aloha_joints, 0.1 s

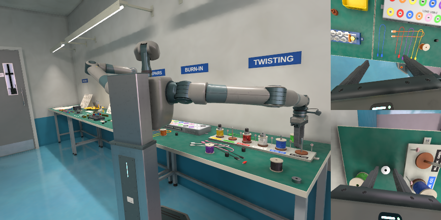R joints 66 80 -76 65 -90 80 -85, 482 -779 24, 0 0 -100, -93 36 0, 54. L joints -9 118 16 120 117 -80 34, 430 446 283, 0 0 -100, 0 -100 0, 128. Torso joints 665. Base. Camera -865 -707 456, 83 53 -16, 53 -84 -6
[-0.160, 2.067, 0.275, 2.100, 2.042, -1.403, 0.600, 1.00, 1.151, 1.397, -1.321, 1.128, -1.566, 1.390, -1.478, 0.42, 0.665, 0.000, 0.000, 0.000]

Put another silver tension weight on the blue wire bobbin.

[-0.159, 2.067, 0.275, 2.101, 2.042, -1.403, 0.600, 1.00, 1.136, 1.393, -1.325, 1.122, -1.560, 1.370, -1.481, 0.42, 0.665, 0.000, 0.000, 0.000]
